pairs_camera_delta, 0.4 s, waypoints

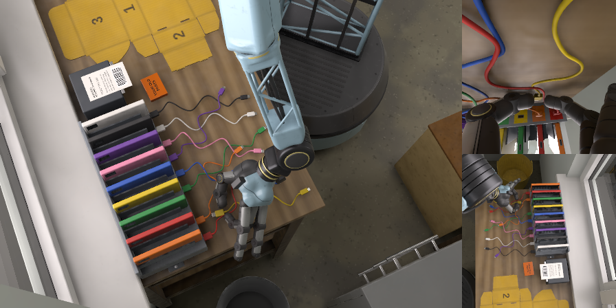R -19 144 1331, -56 58 59, 41 81 -42, 16, tips 0 -20 158, 30 125 157, 0 19 160, -30 125 156. Camera 2052, 0 -34 -94

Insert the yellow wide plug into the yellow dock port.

position x=+1 y=+0 z=-4 rotation rx=+0.0 ry=+0.1 rz=+0.3 grip=+1 thumb thumb_x=+0 thumb_y=-1 thumb_z=+0 index index_x=+0 index_y=+0 index_z=+0 middle middle_x=+0 middle_y=-1 middle_z=+0 ring ring_x=+0 ring_y=-1 ring_z=+1
